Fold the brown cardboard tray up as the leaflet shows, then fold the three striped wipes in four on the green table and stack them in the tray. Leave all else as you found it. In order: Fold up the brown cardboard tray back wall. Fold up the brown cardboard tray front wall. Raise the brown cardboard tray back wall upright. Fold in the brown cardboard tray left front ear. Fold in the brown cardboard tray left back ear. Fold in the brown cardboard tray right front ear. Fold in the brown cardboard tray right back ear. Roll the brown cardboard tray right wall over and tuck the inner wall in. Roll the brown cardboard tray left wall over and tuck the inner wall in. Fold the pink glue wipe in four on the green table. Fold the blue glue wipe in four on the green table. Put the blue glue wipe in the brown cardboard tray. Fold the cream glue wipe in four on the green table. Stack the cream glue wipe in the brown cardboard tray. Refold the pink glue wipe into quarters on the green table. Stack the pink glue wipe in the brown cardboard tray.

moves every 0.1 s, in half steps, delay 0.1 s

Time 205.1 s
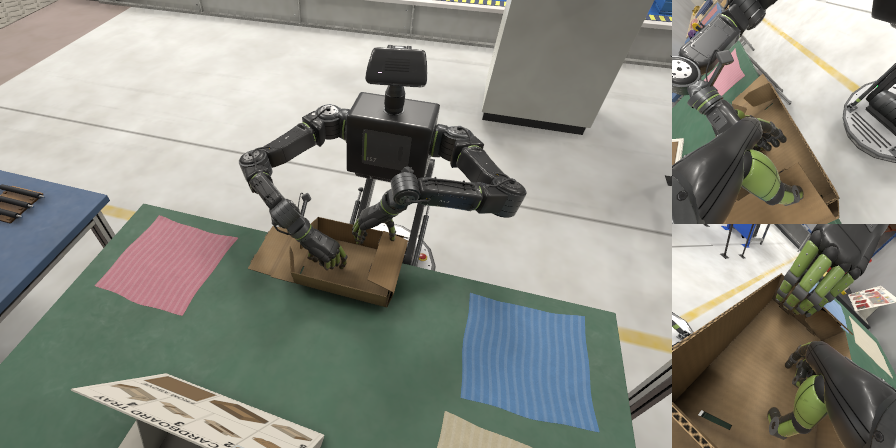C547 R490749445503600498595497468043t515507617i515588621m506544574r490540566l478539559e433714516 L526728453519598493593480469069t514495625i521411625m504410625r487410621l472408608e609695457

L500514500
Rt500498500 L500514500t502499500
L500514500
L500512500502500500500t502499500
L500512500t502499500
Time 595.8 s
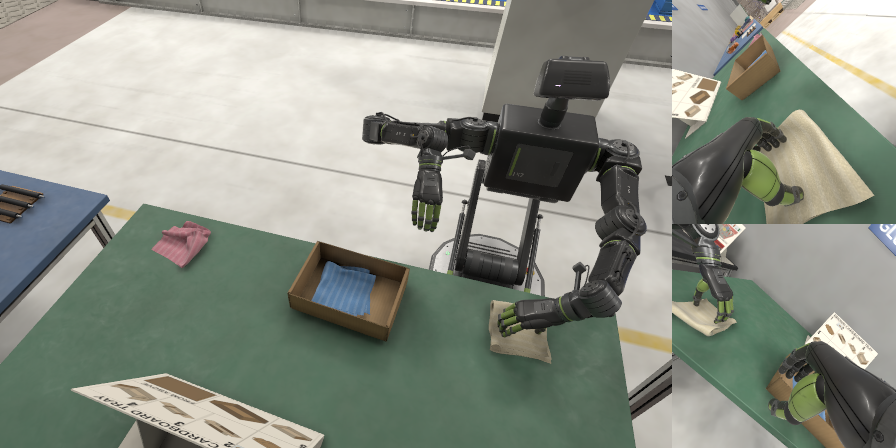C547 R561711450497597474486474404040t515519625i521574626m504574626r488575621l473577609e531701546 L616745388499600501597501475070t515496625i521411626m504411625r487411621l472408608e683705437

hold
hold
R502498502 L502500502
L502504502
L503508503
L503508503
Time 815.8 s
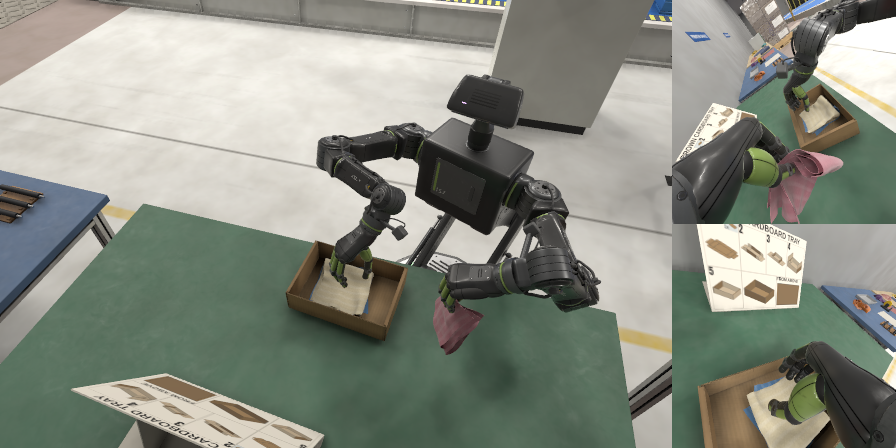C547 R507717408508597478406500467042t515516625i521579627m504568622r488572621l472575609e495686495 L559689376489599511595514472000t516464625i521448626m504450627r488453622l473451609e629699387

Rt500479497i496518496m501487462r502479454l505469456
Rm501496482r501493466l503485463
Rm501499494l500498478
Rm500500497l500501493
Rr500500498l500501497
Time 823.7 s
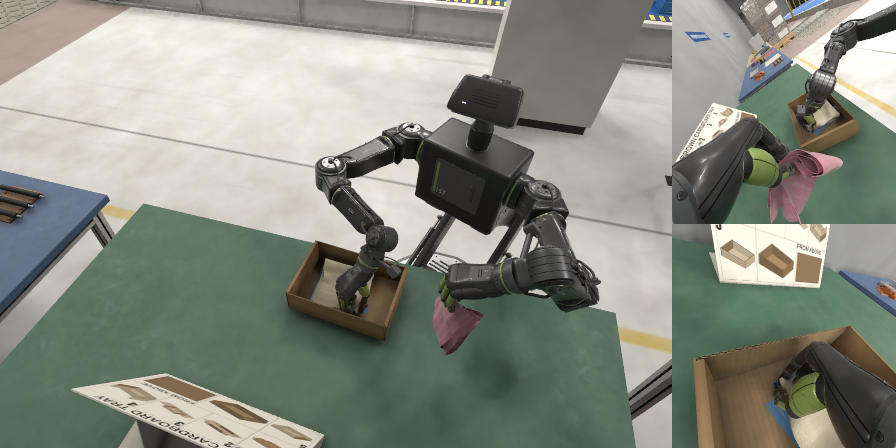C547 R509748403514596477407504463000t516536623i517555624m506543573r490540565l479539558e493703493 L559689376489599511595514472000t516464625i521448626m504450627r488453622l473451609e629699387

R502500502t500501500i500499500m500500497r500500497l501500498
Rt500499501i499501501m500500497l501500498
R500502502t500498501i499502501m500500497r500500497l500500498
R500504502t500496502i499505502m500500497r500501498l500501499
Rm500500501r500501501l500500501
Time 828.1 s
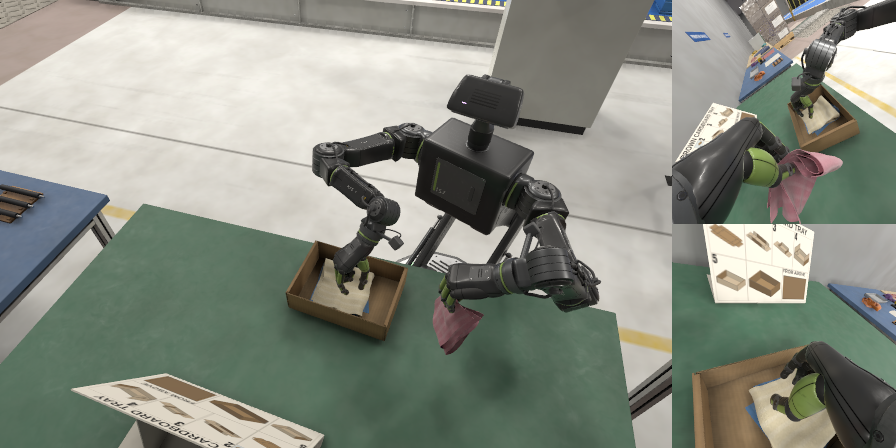C547 R507729409509597475407499463014t515526625i515568625m506544574r490541566l479540559e491693498 L559689376489599511595514472000t516464625i521448626m504450627r488453622l473451609e629699387

hold
hold
hold
R496490507500498500500 L496498507
R488480516500494502500 L489500514500502500500
R480468524499490504500 L481500522
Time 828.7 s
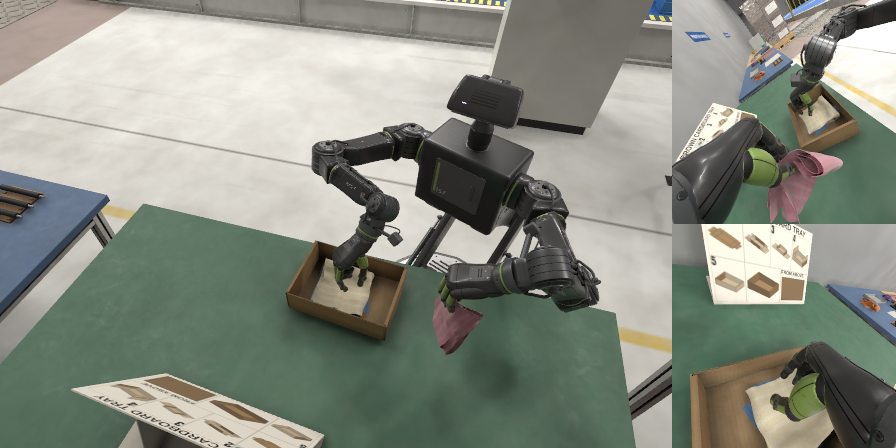C547 R506727410509597476407499463014t515526625i515568625m506544574r490541566l479540559e491692499 L559689376489599511595514472000t516464625i521448626m504450627r488453622l473451609e629699387

R476460527499486504500 L478500528498502500500
R475458529499484504500 L476500527498504500500
R476460534499484504500 L476502527
R476468536499486504500 L476502527500502500500
R476474538501486506500e484492548 L476502527500502500500
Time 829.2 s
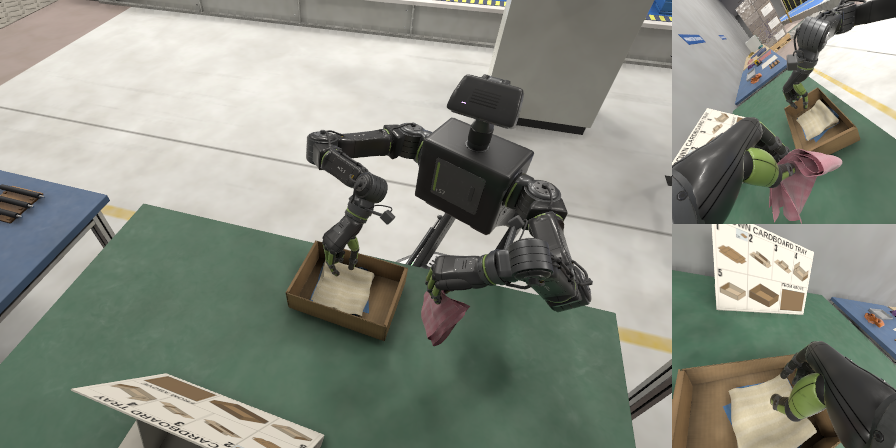C547 R500717417509597476413496451014t515526625i515568625m506544574r490541566l479540559e486690509 L553690382489599511594514470000t516464625i521448626m504450627r488453622l473451609e625700387

R476482544501484506500 L474504527500502500500
R477488548499484506500 L476504526498502500500
R477494550499486506500 L476504526498502498500
R476496552498484508500 L474504527
R478496553498484508500 L476504526500502498500
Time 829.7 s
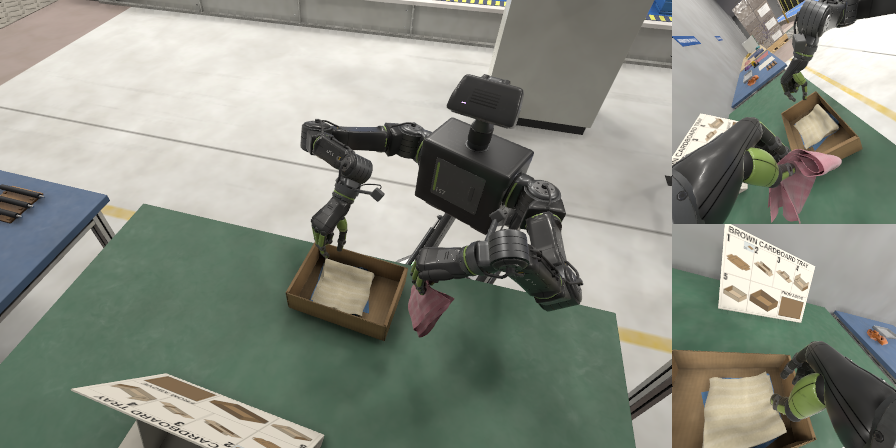C547 R493713429506597477421490440014t515526625i515568625m506544574r490541566l479540559e482690523 L546691389491599511594512468000t516464625i521448626m504450627r488453622l473451609e621701388

R479496551499486506500 L476506526
R479496551499486506500 L476506526498502500500
R479496551498484508500 L476504526498502500500
R477496550498484508500e500510566 L476504526
R476496552501484506500e504506568 L477504524500502498500
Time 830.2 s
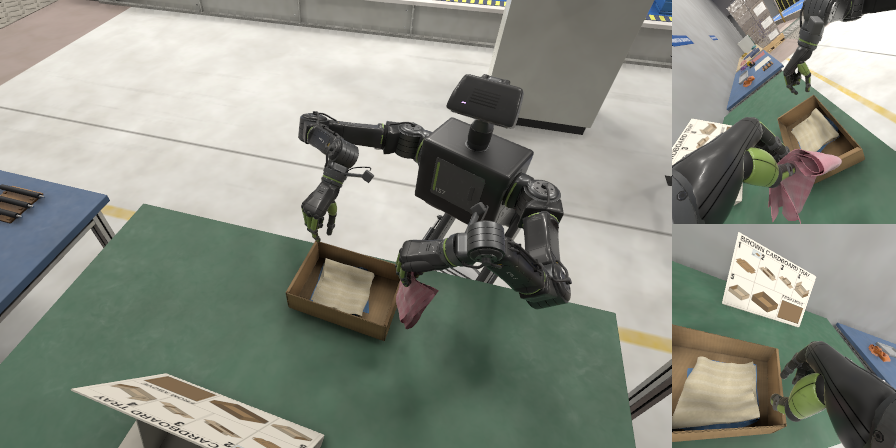C547 R487712443503597476431484429014t515526625i515568625m506544574r490541566l479540559e479694541 L539693396492599510593511466000t516464625i521448626m504450627r488453622l473451609e615701389

R479494551501484506500e505512562 L478504524
R479494551498484508500e507518561 L478504524498502498500
R479496551498484508500e511516564 L476506526
R479496551499486506500 L476506526
R481496551499486506500 L477504524500502500500
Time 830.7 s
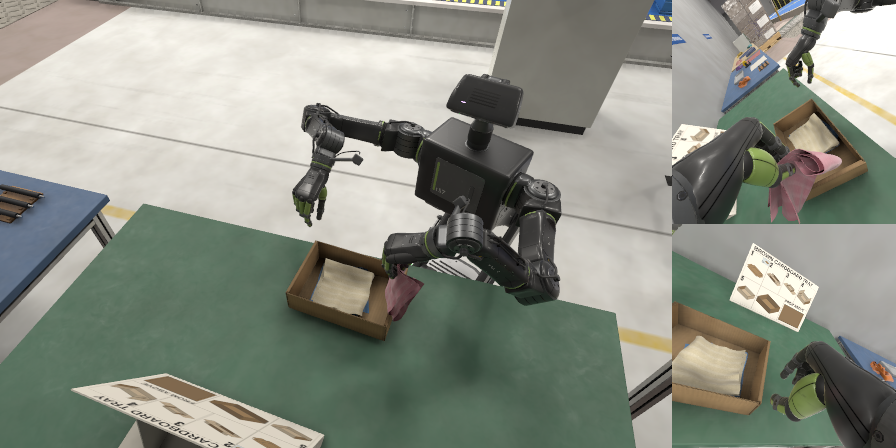C547 R480712456499597475444479420014t515526625i515568625m506544574r490541566l479540559e481698559 L532695402494599510593509464000t516464625i521448626m504450627r488453622l473451609e610701391

R481496549501484506500 L479504522
R479496549501484506500 L478504524498502498500
R480494547498486508500 L479506522
R483496541499488506500 L482504519
R490496528499490504500 L489502514500500500500
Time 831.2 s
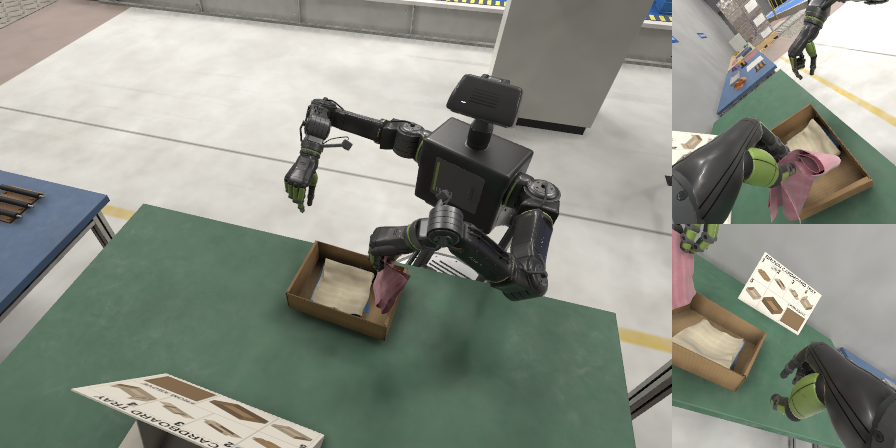C547 R474711470497596474457475413014t515526625i515568625m506544574r490541566l479540559e486701573 L525697409496600509593507463000t516464625i521448626m504450627r488453622l473451609e604700394

R497496514
hold
hold
hold
hold
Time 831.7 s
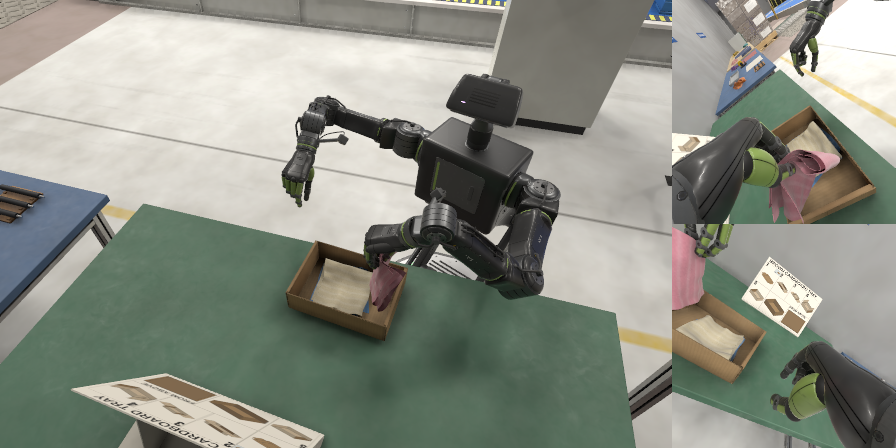C547 R472711474496596473462474411014t515526625i515568625m506544574r490541566l479540559e488702577 L523697410496600509593507463000t516464625i521448626m504450627r488453622l473451609e602700395

hold
hold
R504498499
hold
R504498499
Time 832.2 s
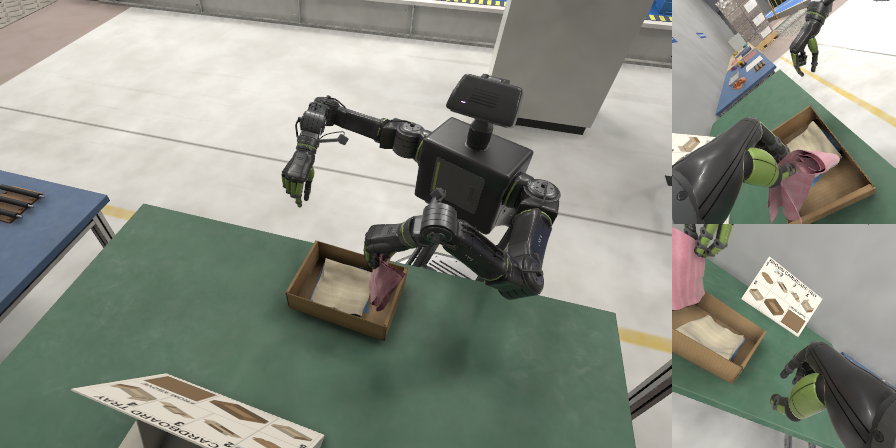C547 R472711474496596473462474411014t515526625i515568625m506544574r490541566l479540559e488702577 L523697410496600509593507463000t516464625i521448626m504450627r488453622l473451609e602700395

hold
hold
hold
hold
L502506502
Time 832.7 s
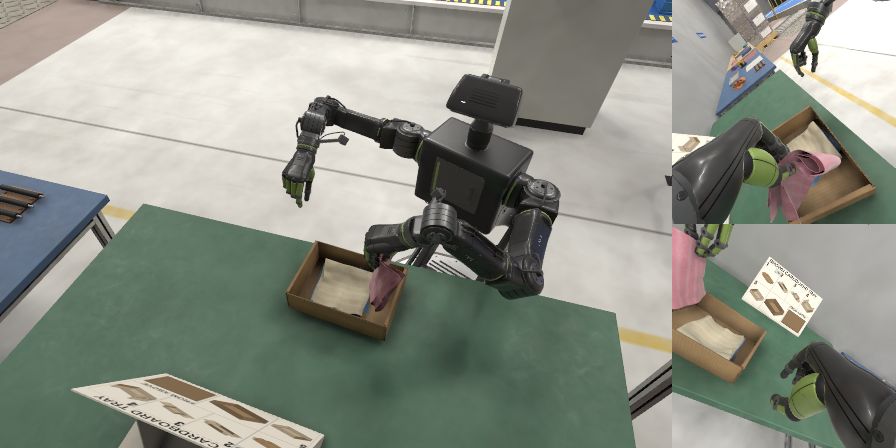C547 R473711474496596473462474411014t515526625i515568625m506544574r490541566l479540559e488702577 L523697410496600509593507463000t516464625i521448626m504450627r488453622l473451609e602700395

L499514504500502498500
L499524504498502498500
L499530506498500498500e509514496
L499534506
L499534506498500498500
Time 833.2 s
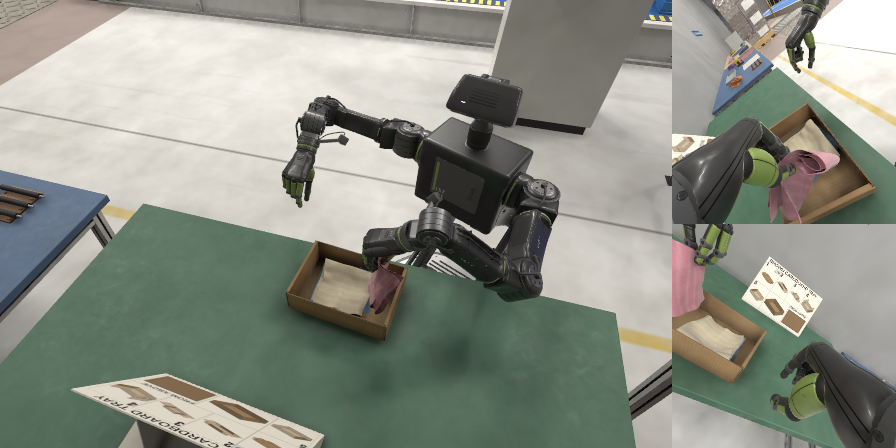C547 R473711474496596473462474411014t515526625i515568625m506544574r490541566l479540559e488702577 L522703411498600508592505462000t516464625i521448626m504450627r488453622l473451609e603703394

L496534507
L492532507499500496500
L488532508499500496500
L484530509497502495500
L482526508497500495500
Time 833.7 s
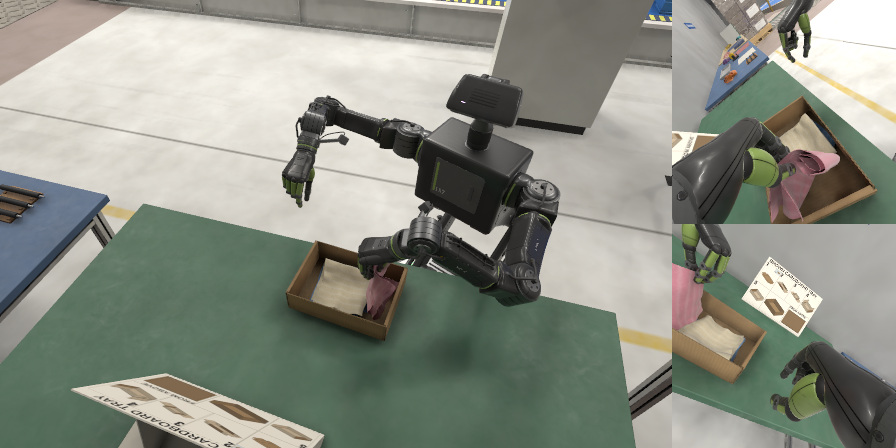C547 R473711474496596473462474411014t515526625i515568625m506544574r490541566l479540559e488702577 L520712413501600507593502462000t516464625i521448626m504450627r488453622l473451609e602708395

L480524508497500495500
L477520511499500496500
L473518513499500496500
L470514514497500495500
L473514513497500495500
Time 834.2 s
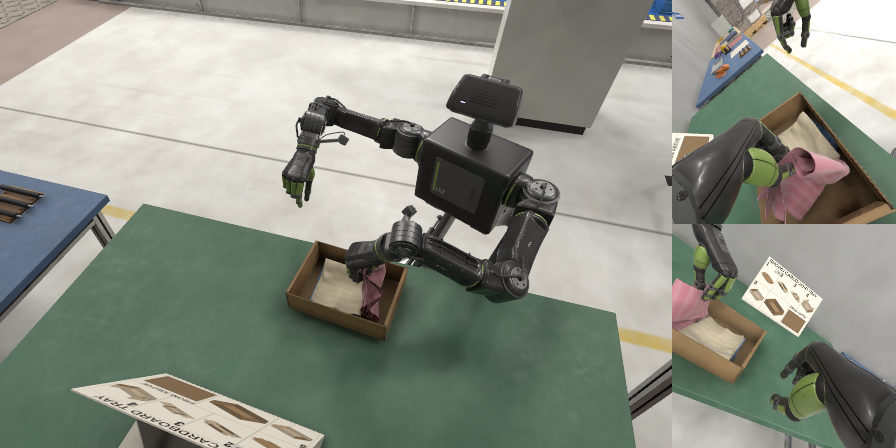C547 R473711474496596473462474411014t515526625i515568625m506544574r490541566l479540559e488702577 L513719416506600505592496462000t516464625i521448626m504450627r488453622l473451609e596708398

L479510510
L486506507498500500500
L495502503
L500500502500500500500
hold
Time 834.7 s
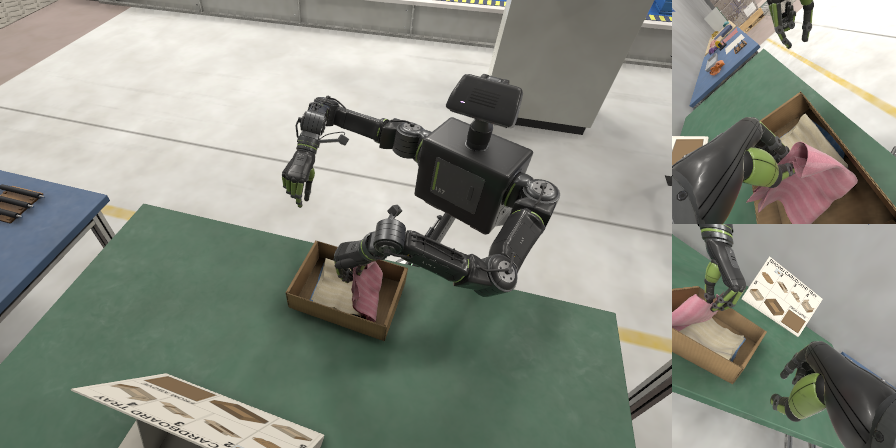C547 R473711474496596473462474411014t515526625i515568625m506544574r490541566l479540559e488702577 L508722418509600503592493462000t516464625i521448626m504450627r488453622l473451609e591708402

hold
hold
hold
hold
hold
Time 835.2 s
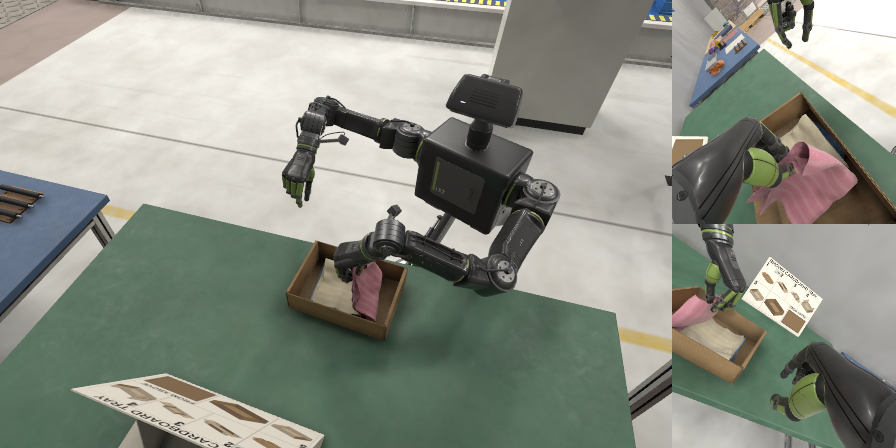C547 R473711474496596473462474411014t515526625i515568625m506544574r490541566l479540559e488702577 L508722418509600504592493462000t516464625i521448626m504450627r488453622l473451609e591708402

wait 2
L498500502
L491506504500500498500
L484512507498500498500
L478514509498500498500
L475516511498498498500
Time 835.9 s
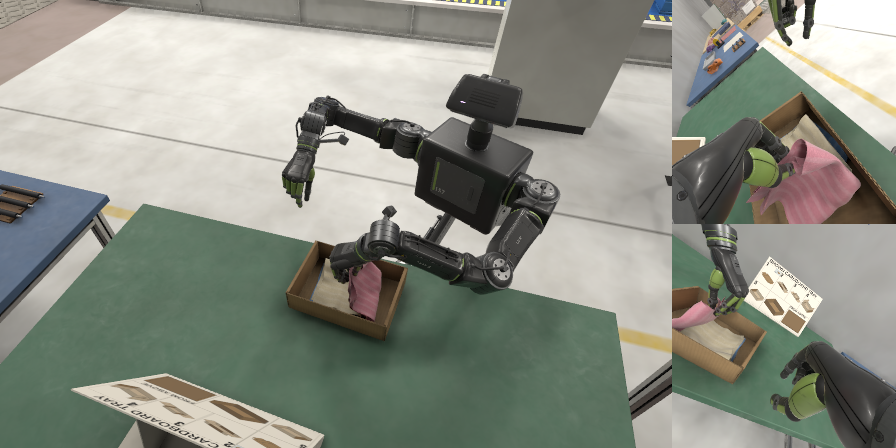C547 R473711474496596473462474411014t515526625i515568625m506544574r490541566l479540559e488702577 L505725419511599503592491462000t516464625i521448626m504450627r488453622l473451609e589708403

L475516511498498498500
L478518509499500496500
L478518509497500495500
L479520510
Re500500500 L479522510498500498500e481490521
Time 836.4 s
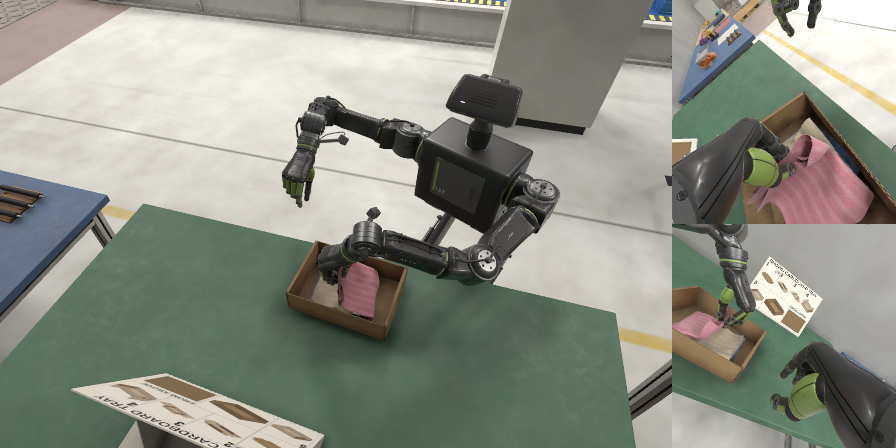C547 R473711474496596473462474411014t515526625i515568625m506544574r490541566l479540559e488702577 L498730422515599502592487463000t516464625i521448626m504450627r488453622l473451609e582707409

L482524508499500496500e484486519
L484522509497500495500e481482521
L484524509497500495500e481484522
L484524509499500496500e478488526
L486518507498500498500e483490523
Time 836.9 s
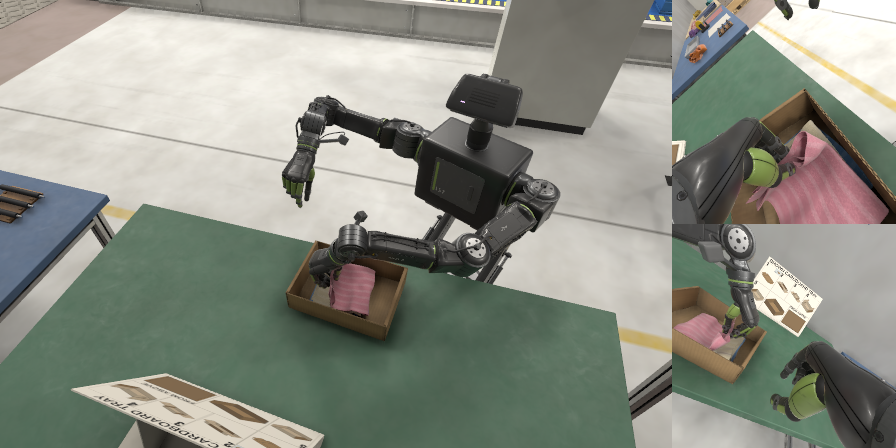C547 R473711474496596473462474411014t515526625i515568625m506544574r490541566l479540559e488702577 L492737424519598500591482463000t516464625i521448626m504450627r488453622l473451609e577704415

L491512504e486494515
L498504502
L502500500500500500500
hold
hold
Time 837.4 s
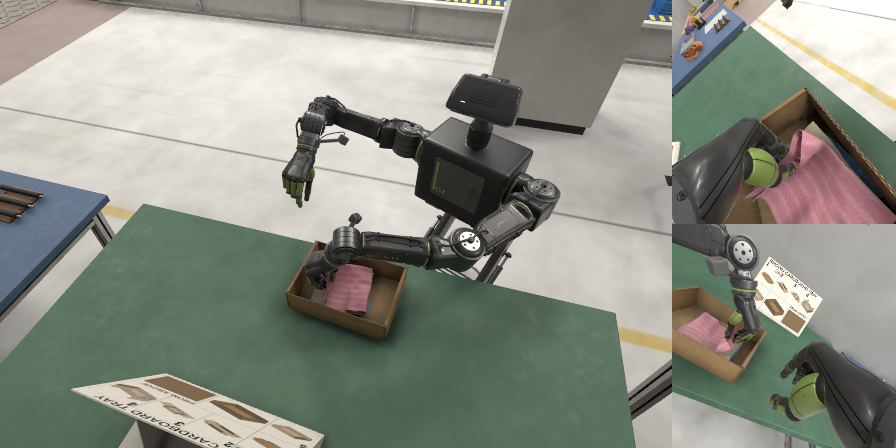C547 R473711474496596473462474411014t515526625i515568625m506544574r490541566l479540559e488702577 L490740425520598499591481463000t516464625i521448626m504450627r488453622l473451609e575702418

hold
L502502502498500498500
L499506504497500495500
L497506505497500493500e482488529
L499504504497500493500e484488527
Le491492514
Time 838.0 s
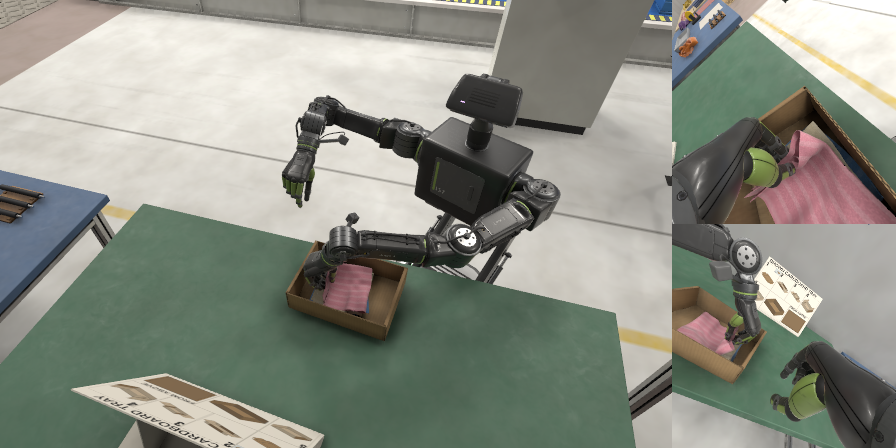C547 R473711474496596473462474411014t515526625i515568625m506544574r490541566l479540559e488702577 L490741425524597498590477463000t516464625i521448626m504450627r488453622l473451609e573701421

L502500500
hold
hold
hold
hold
Lt501486495i499506497m500503497r499496501l499496501
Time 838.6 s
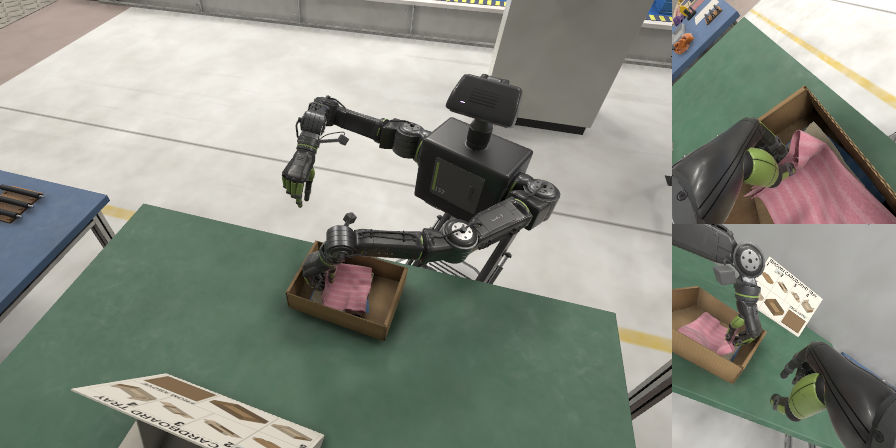C547 R473711474496596473462474411014t515526625i515568625m506544574r490541566l479540559e488702577 L489742425525597497590476464000t516464625i521448626m504450627r488453622l473451609e572700423

Lt500499498i500493500m500491499r499489501l498487501
Lt499510499i500485500m500483499r499477502l499479501
Lt499514500i500483500r500484500l500485500
Li500488499m500488499r501492499l501493499
Lt500506500i500495499r501496498l501495499
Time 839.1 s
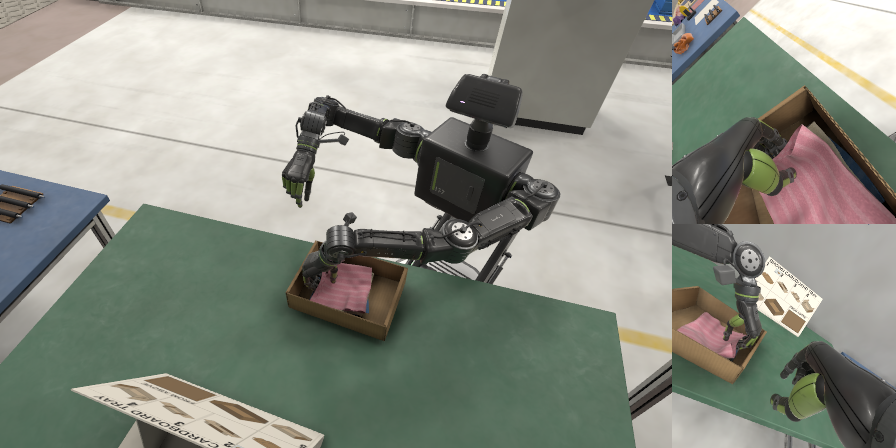C547 R473711474496596473462474411014t515526625i515568625m506544574r490541566l479540559e488702577 L489742425525597497590476464024t515473624i521433626m504434626r487434623l472432610e572700423

hold
hold
hold
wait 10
L502490500501500504500
L498480502503500507500
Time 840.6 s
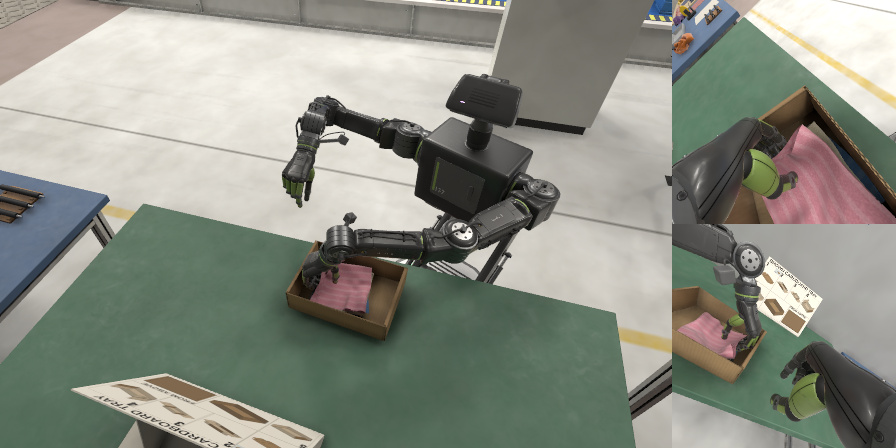C547 R473711474496596473462474411014t515526625i515568625m506544574r490541566l479540559e488702577 L489742425525597497590476464031t515476624i521430625m504430625r488430621l473428609e572700423

L496470501504500509500e505482497
L495462505505500513500e509478488
L495458503505500513500e513478488
L498460502506500511500e508478493
L500460502504500511500
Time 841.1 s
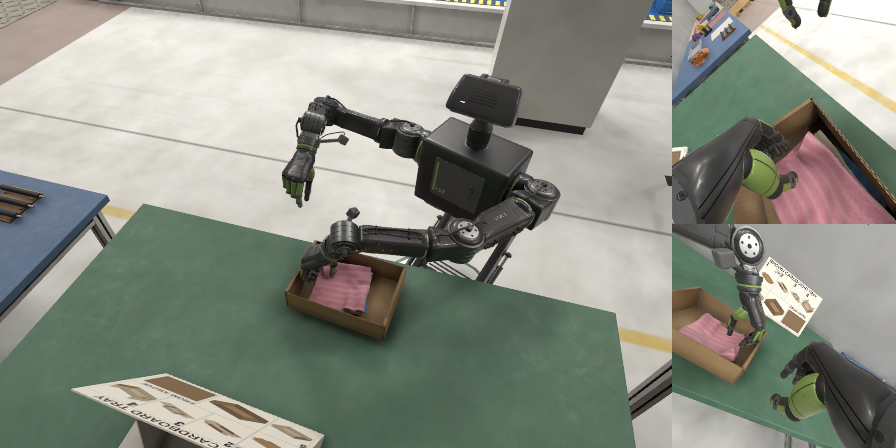C547 R473711474496596473462474411014t515526625i515568625m506544574r490541566l479540559e488702577 L487734426516599501592486463031t515476624i521430625m504430625r488430621l473428609e574696420

L502460500504500509500
L502458498504500509500
L504458499504500509500e508480493
L504458501502500509500e509472496
L506458499503500507500
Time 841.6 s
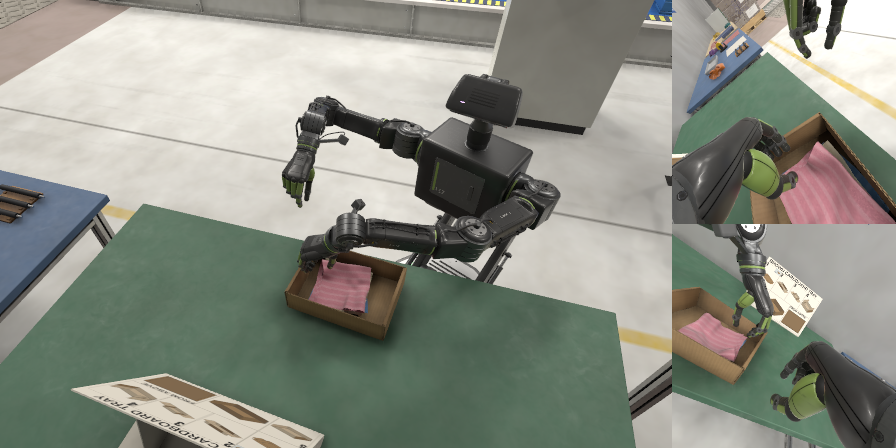C547 R473711474496596473462474411014t515526625i515568625m506544574r490541566l479540559e488702577 L486723426507600505592495462031t515476624i521430625m504430625r488430621l473428609e577691417

L506466499503500505500
L504476499503500505500
L504486501
L504494501
hold
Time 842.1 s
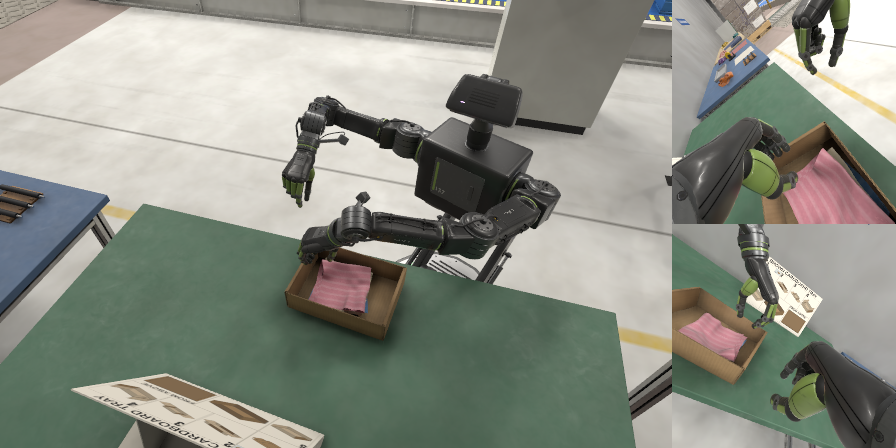C547 R473711474496596473462474411014t515526625i515568625m506544574r490541566l479540559e488702577 L487716426502600507593500462031t515476624i521430625m504430625r488430621l473428609e579688416

hold
L504500501
L505504503
L507508506
L507508506
L507508506498500502500
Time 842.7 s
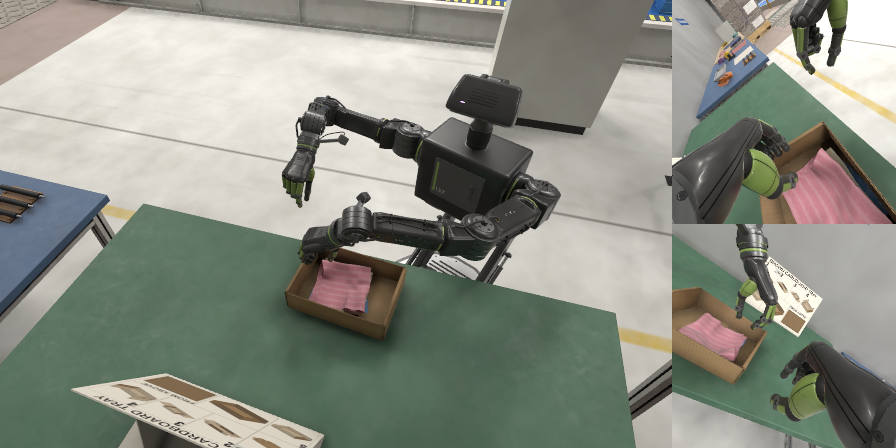C547 R473711474496596473462474411014t515526625i515568625m506544574r490541566l479540559e488702577 L487717427503600507593500462031t515476624i521430625m504430625r488430621l473428609e580688415

L509508506
L509508504
L507506504
L507506506
L507506506
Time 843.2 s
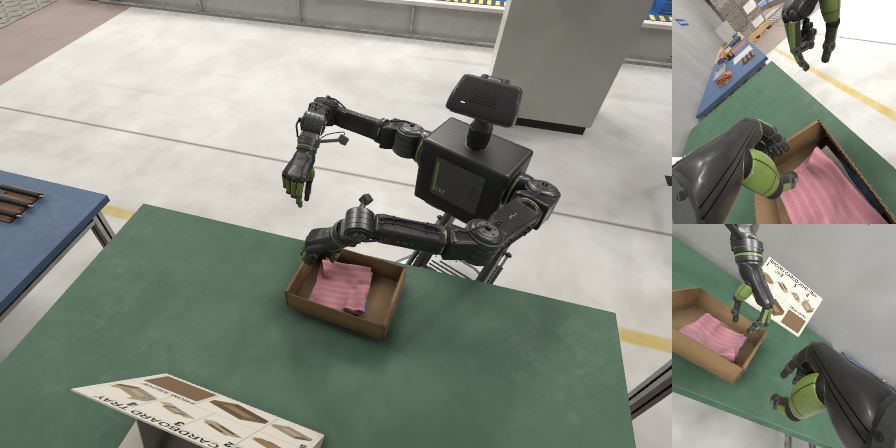C547 R473711474496596473462474411014t515526625i515568625m506544574r490541566l479540559e488702577 L488720428502600506593500462031t515476624i521430625m504430625r488430621l473428609e582690413

L507508506
L507508504498500500500
L507506506
L507506506
L507508506
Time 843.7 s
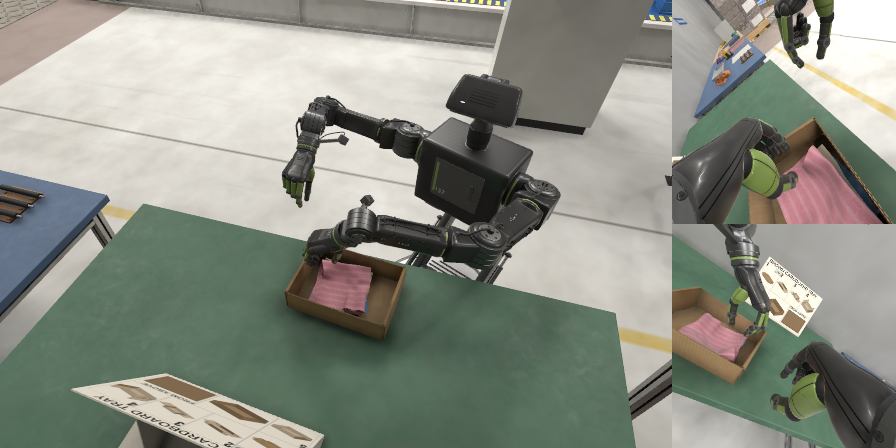C547 R473711474496596473462474411014t515526625i515568625m506544574r490541566l479540559e488702577 L489722429502600505593500462031t515476624i521430625m504430625r488430621l473428609e583691411

L507508504500500502500
L507508506
L507506506
L507506506
L507508506498500500500e507496497
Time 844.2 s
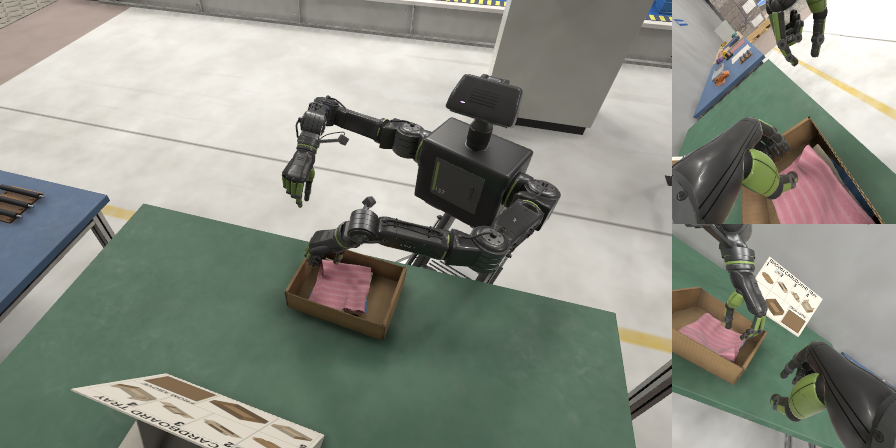C547 R473711474496596473462474411014t515526625i515568625m506544574r490541566l479540559e488702577 L490725431502600505593500462031t515476624i521430625m504430625r488430621l473428609e584692409

L509508506
L507506504
L507508504
L507506504
L507506506
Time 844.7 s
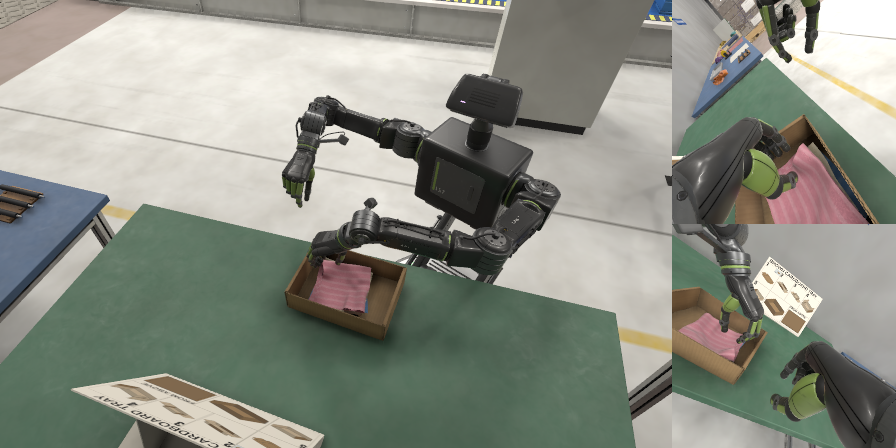C547 R473711474496596473462474411014t515526625i515568625m506544574r490541566l479540559e488702577 L492728432502600504593500462031t515476624i521430625m504430625r488430621l473428609e586692408

L507508506
L505508505500500502500
L505508505
L505508503
L505508503498500500500
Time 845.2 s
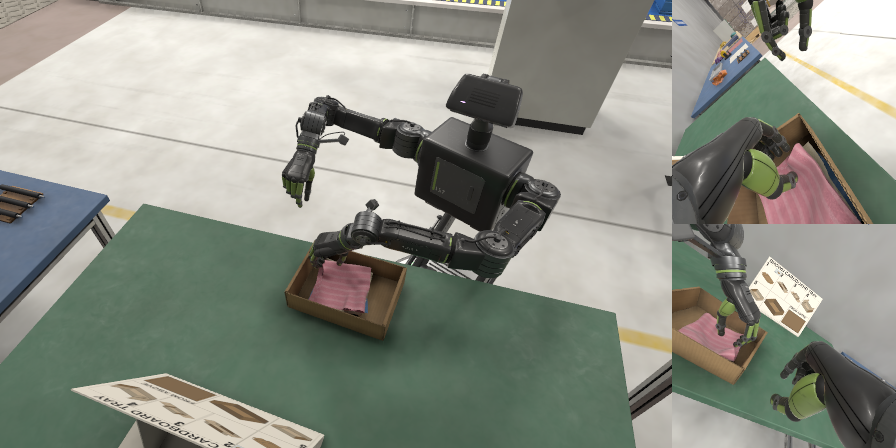C547 R473711474496596473462474411014t515526625i515568625m506544574r490541566l479540559e488702577 L493730434501600504593500462031t515476624i521430625m504430625r488430621l473428609e587693406

L505508503
L505508505
L503508503
L503508503
L505508503
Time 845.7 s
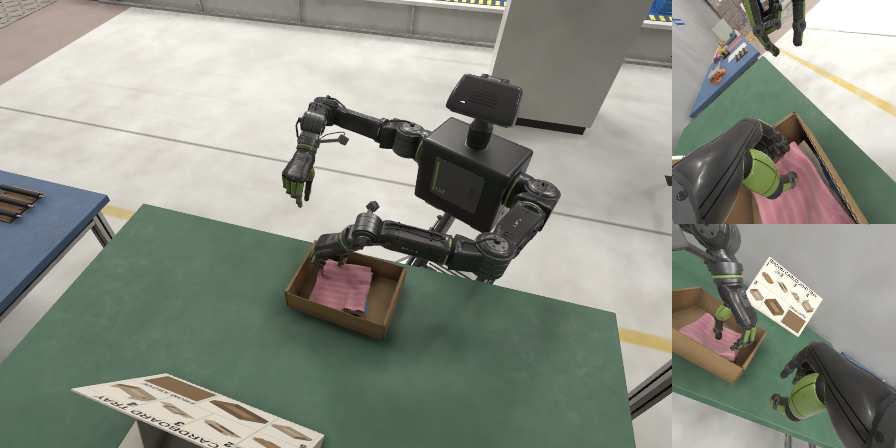C547 R473711474496596473462474411014t515526625i515568625m506544574r490541566l479540559e488702577 L493733434501600503593500462031t515476624i521430625m504430625r488430621l473428609e587694406

L505508503
L503508503
L503508503
L503508505
L503510505
